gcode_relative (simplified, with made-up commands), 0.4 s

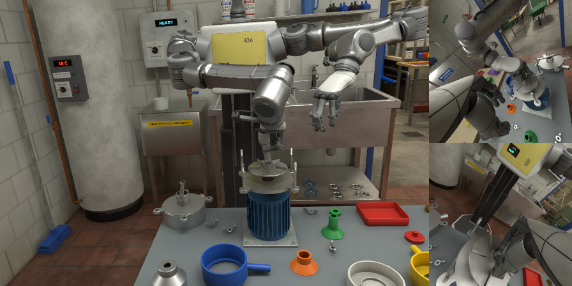R 594 89 243, 0 0 -100, -99 14 0, 3, tips 17 37 122, 19 64 123, 7 49 68, -11 45 61. L 573 251 341, 0 0 -100, -71 70 0, 40, tips 14 -23 134, 26 -78 135, 7 -79 135, -11 -43 71. Base. Camera 1456 42 602, -94 -12 -32, -10 99 -7

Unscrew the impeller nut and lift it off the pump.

T1 G91 G1 X1.3 Y-0.8 Z-0.7 A-0.1 B-0.5 C-39.4 S9.8
T1 M100 (thumb) -1.1 -3.8 0.1
T1 M100 (index) -1.1 4.6 -0.3
T2 G91 G1 X0.0 Y-0.3 Z0.1 A0.0 B0.0 C0.0 S40.0
